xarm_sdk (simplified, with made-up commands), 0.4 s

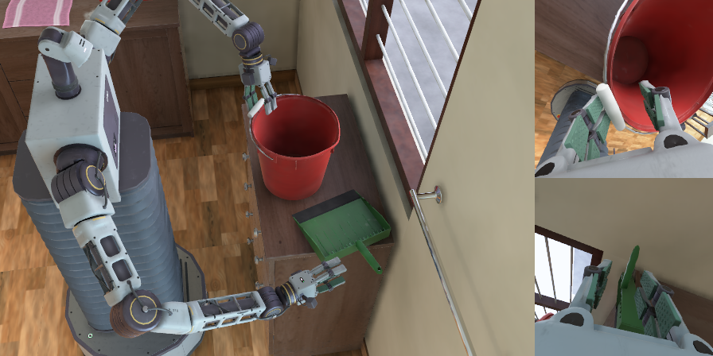R 716 -396 70, 95 32 -1, 2 -8 -100, 50. L 561 117 282, 12 -33 -94, 74 -60 30, 60. Camera 396 -1232 1625, 8 61 -78, 99 -14 0
right.set_servo_cartesian([716.2, -395.6, 70.3, -90.4, -5.0, -71.3])
right.set_gripper_position(377)
left.set_servo_cartesian([560.9, 117.4, 282.1, 162.1, 9.7, 48.1])
left.set_gripper_position(453)

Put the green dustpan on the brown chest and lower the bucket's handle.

right.set_servo_cartesian([714.6, -396.6, 73.7, -90.2, -5.0, -71.2])
left.set_servo_cartesian([563.8, 115.5, 255.0, 162.3, 9.8, 48.4])
left.set_gripper_position(597)
